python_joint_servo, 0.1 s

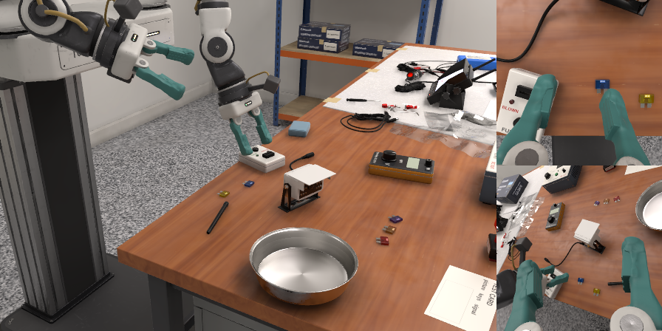R joints -1 22 -23 144 -63 -65 -138, 431 -170 263, 74 52 -42, 40 -85 -35, 72. L joints -17 49 8 118 57 -19 -53, 442 40 79, 43 1 -90, -24 -96 -13, 40. Torso joints 697. Camera 867 -736 449, -45 79 -43, 87 50 0
right.servo_j([-0.021, 0.390, -0.404, 2.511, -1.094, -1.128, -2.412])
right.gripper.move(0.072)
left.servo_j([-0.305, 0.848, 0.139, 2.068, 0.990, -0.332, -0.922])
left.gripper.move(0.040)
torso.move(0.697)

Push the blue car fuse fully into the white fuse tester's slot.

right.servo_j([-0.021, 0.389, -0.404, 2.511, -1.095, -1.128, -2.411])
left.servo_j([-0.363, 0.896, 0.144, 2.004, 1.263, -0.276, -0.897])
